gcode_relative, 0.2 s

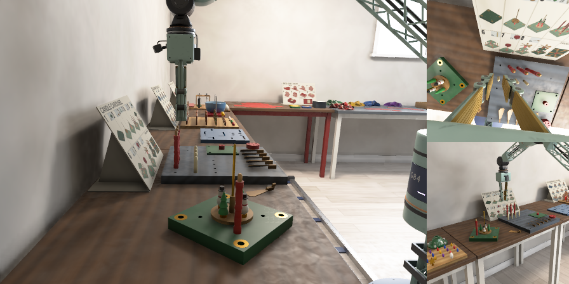R 983 3 238, -1 1 -100, 3 -100 -1, 29. Camera 917 1035 381, -4 -97 -22, -100 3 3

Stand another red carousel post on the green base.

G91 G1 X13.1 Y-34.9 Z-13.7
